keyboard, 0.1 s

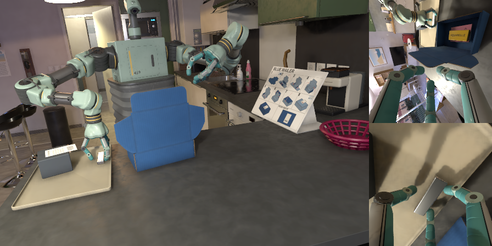R -391 429 1007, 0 100 0, 96 0 27, 62, tips 0 -40 146, 34 19 146, -34 19 146. L 27 130 981, -75 58 -33, 27 71 65, 29, tips 0 23 147, 20 -11 146, -19 -11 146. Base. Camera 451, -3 30 95, 100 9 0

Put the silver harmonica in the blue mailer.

R> x2 thumb 0 -2 0 index 4 2 0 middle -4 2 0
